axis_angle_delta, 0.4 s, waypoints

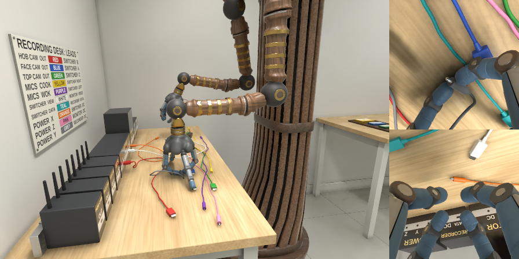R 499 -328 129, 43 0 -90, 78 50 37, 33, tips 0 -27 179, 26 0 179, 0 26 179, -26 0 179. L 468 255 5, -2 -1 -100, -98 -21 2, 12, tips 0 16 162, 146 0 157, 0 -15 163, -146 0 157. Base. Camera 536 1170 436, -14 -96 -25, -99 15 -3

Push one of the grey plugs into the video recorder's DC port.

right position: 0.1 0.0 0.0; gripper: 3.3; index: 0.0 0.0 0.0; middle: 0.0 -0.1 0.0; ring: 0.1 0.0 0.0
left position: 0.1 0.1 -0.7; rotation: 0.19 -0.98 0.05 1.3; gripper: 0.0; thumb: 0.0 -0.3 -0.1; index: -0.6 0.0 0.5; middle: 0.0 0.7 -0.4; ring: 0.5 0.0 0.4
base: 0.0 0.0 0.0
